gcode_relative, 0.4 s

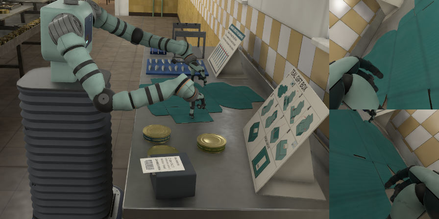R 564 -235 20, 15 16 -98, 65 72 22, 45, tips 11 0 101, 13 79 102, 5 36 62. L 606 133 21, 14 -16 -98, -66 72 -21, 46, tips 14 1 101, 12 -79 102, 5 -36 62. Base. Camera 380 -1629 610, 3 92 -39, 100 -2 3

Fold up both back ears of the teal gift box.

T1 G91 G1 X-27.0 Y-3.6 Z-0.1 A0.0 B0.0 C0.0 S50.2
T1 M100 (thumb) 1.4 -0.3 0.4
T2 G91 G1 X28.1 Y-13.4 Z-0.3 A0.0 B0.0 C0.0 S43.6
T2 M100 (thumb) -1.5 -1.3 -0.2
